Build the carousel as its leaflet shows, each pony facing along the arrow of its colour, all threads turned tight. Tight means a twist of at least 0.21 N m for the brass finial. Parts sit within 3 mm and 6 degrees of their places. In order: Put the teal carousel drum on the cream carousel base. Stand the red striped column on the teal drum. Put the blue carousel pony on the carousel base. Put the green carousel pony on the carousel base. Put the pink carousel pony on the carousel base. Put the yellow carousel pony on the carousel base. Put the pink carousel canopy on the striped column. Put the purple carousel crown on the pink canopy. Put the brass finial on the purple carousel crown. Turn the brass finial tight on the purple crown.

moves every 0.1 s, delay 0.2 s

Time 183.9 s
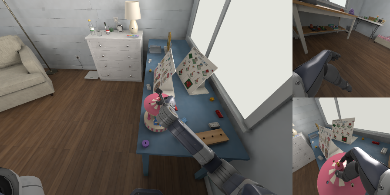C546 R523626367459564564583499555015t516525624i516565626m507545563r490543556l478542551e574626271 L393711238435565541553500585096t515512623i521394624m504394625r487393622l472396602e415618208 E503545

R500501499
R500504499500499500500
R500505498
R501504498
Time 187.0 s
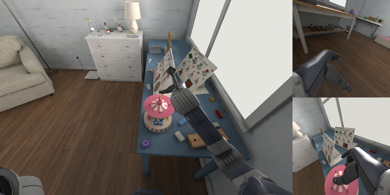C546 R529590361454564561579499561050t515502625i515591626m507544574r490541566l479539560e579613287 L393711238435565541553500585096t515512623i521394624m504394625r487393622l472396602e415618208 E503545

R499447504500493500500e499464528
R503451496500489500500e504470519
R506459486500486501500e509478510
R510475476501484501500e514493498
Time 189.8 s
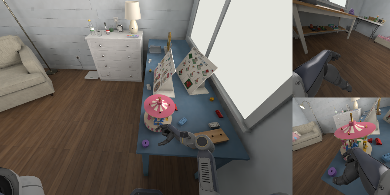C546 R518655324423564492490500600050t515502625i515591626m507544574r490541566l479539560e549636227 L393711238436565541553500585096t515512623i521394624m504394625r487393622l472396602e415618208 E503545

R491512499500500500500
R495506499e496499499
hold
hold
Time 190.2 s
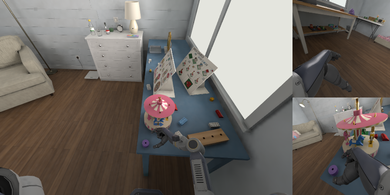C546 R512663324424564492490500599050t515502625i515591626m507544574r490541566l479539560e548635226 L393711238435565541553500585096t515512623i521394624m504394625r487393622l472396602e415618209 E503545

hold
R494506499t500504500i500497500
R486514499i500496500
R482519499t500504500i500496500
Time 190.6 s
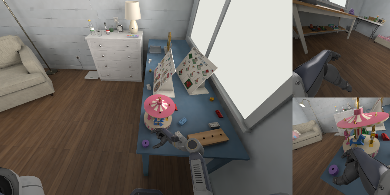C546 R511664325424564492490500599049t515503625i515591626m507544574r490541566l479539560e548635226 L393711238435565541553500585096t515512623i521394624m504394625r487393622l472396602e415618209 E503545

R482519498t500504500i500496500
R485516498t500504500i500496500
R489511498t500504500i500496500
R495505499t500504500i500496500
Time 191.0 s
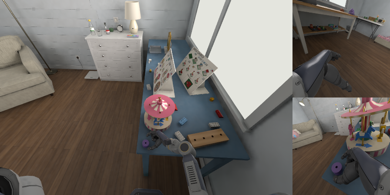C546 R504672324424564492490500599041t515508625i515585626m507544574r490541566l479539560e548635225 L393711238436565541553500585096t515512623i521394624m504394625r487393622l472396602e415618209 E503545

R499501500i500496500
Rt500503500i500496500
Rt500503500i500495500
Rt500503500i500495500
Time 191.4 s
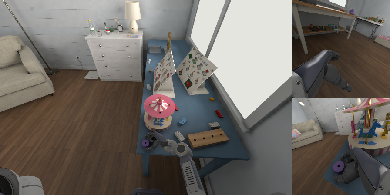C546 R502673324424564492490500599035t515512625i515580626m507544574r490541566l479539560e549635225 L393711238435565541553500585096t515512623i521394624m504394625r487393622l472396602e415618209 E503545

Rt500504500i500495500
Rt500504500i500495500
Rt500504500i500494500
Rt500504500i500494500
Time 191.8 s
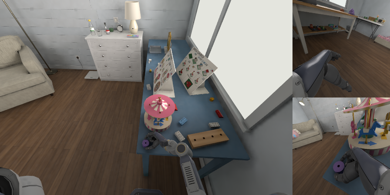C546 R502673324424564492490500599028t515516625i515574626m507544574r490541566l479539560e549635225 L393711238435565541553500585096t515512623i521394624m504394625r487393622l472396602e415618209 E503545

Rt500505500i500494500
Rt500504499i500496499r500500499
Rt501509498i501491497m500500498r500500497l500501498
Rt501515497i502486496m500500497l501500497
Rm500500497r500500497l501501497
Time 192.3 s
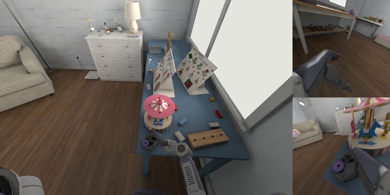C546 R502673324424564492490500599025t515518625i515571626m507544574r490541566l479539560e549635225 L393711238435565541553500585096t515512623i521394624m504394625r487393622l472396602e415618209 E503545

R500498499t501515498i502486497m500500497r500500497l501501497
R500490499i501486497m500500497r500500497
R501480500m500500497r500500497l500500498
R501468501m500500497r500500497l500500498
